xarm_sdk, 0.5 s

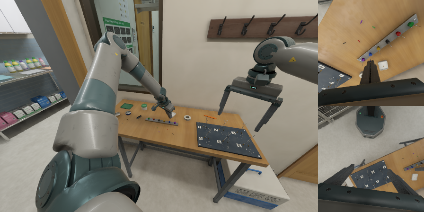R 594 99 314, 0 0 -100, 0 100 0, 128. L 628 496 75, 42 0 -91, 0 100 0, 2. Camera 116 69 609, 56 62 -55, 74 -68 0
right.set_servo_cartesian([594.2, 99.1, 314.3, -179.9, -0.1, -180.0])
right.set_gripper_position(850)
left.set_servo_cartesian([628.1, 496.2, 75.5, -179.9, 24.9, -180.0])
left.set_gripper_position(13)

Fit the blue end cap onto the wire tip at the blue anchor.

right.set_servo_cartesian([594.1, 99.0, 314.3, -180.0, 0.0, -180.0])
left.set_servo_cartesian([628.2, 496.1, 68.5, -179.9, 24.9, -180.0])
left.set_gripper_position(0)
